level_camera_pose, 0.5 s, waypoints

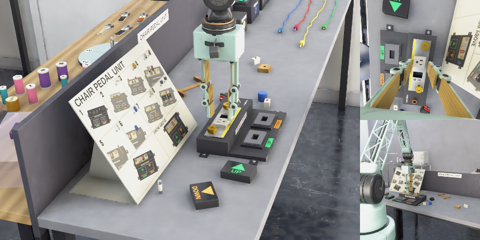R 72 770 1498, 0 100 0, -93 0 36, 48. Camera 864, -3 47 88, 100 6 0
R518693624500600500407500536048

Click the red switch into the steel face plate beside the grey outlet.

R523692673500600500425500567048
